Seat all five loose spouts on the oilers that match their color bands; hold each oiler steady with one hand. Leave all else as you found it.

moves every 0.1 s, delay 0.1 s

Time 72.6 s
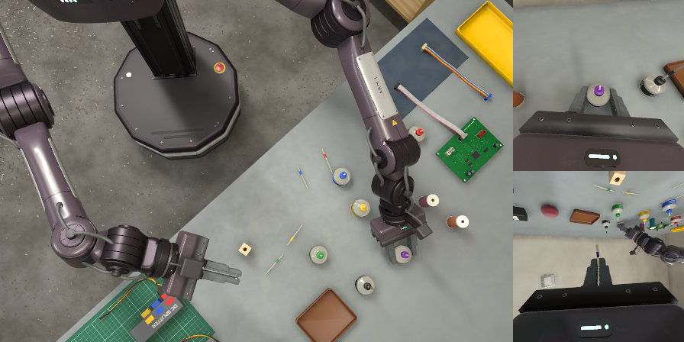C581 R493698228588541475527500596003e390685307 L587744235530566431408500460041e541684354

L496475501500505500500
L494478501500511500500
L490482501500515500500
L486485500500517500500
L481486499499517500500
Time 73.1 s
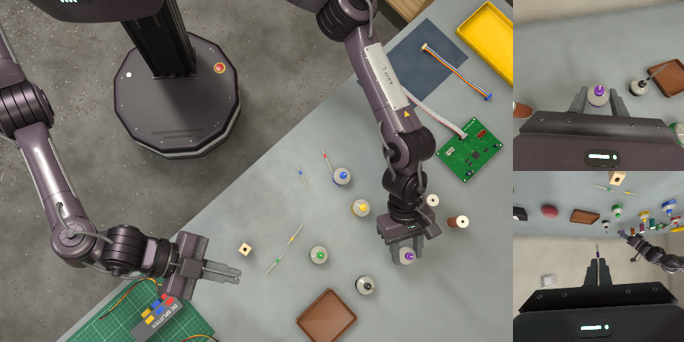C581 R493698228588541475527500596003e390685307 L585734234520566427404500474041e543680355

L476486499499517500500
L470487499500518500500
L465488499500518500500
L460488498500518500500
L456489498500518500500
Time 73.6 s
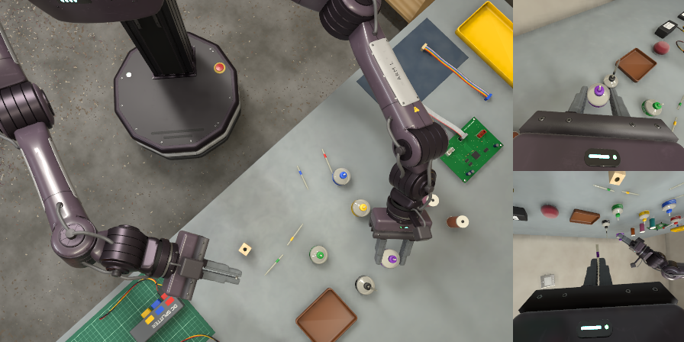C581 R493698228588541475527500596003e390685307 L572727233495565424400500507041e544676354

L450489498500518500500
L447491498500517500500e495502489
L446492498500515500500e494505488
L446493498500514500500
L447493498500513500500
